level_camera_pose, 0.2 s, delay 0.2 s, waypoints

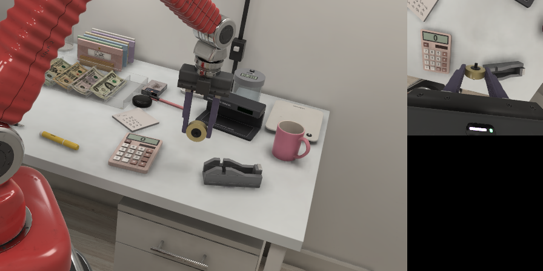R 80 665 1132, -1 100 -1, 99 1 -16, 53. Camera 784, 8 51 85, 99 -14 0
R520666533499600499599501484053

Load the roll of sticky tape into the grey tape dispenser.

R538669526500600498600500501043
